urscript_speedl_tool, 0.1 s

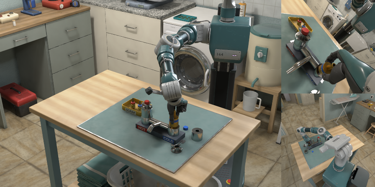R 135 885 1436, 2 100 0, 32 0 95, 35, tips 15 21 124, 24 70 125, 6 71 125, -10 43 56, -22 41 51. Base. Camera 1001, -1 47 88, 100 1 0

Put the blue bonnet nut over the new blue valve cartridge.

speedl(in_tool([0.001, 0.003, 0.013, 0.00, 0.00, 0.00]), a=5)
rq_move(201)
set_thumb([0.000, 0.000, 0.000])
set_index([0.000, 0.000, 0.000])
set_middle([0.000, 0.000, 0.000])
set_ring([0.000, 0.000, 0.000])
set_little([0.000, 0.000, 0.000])
set_base([0.000, 0.000, 0.00])
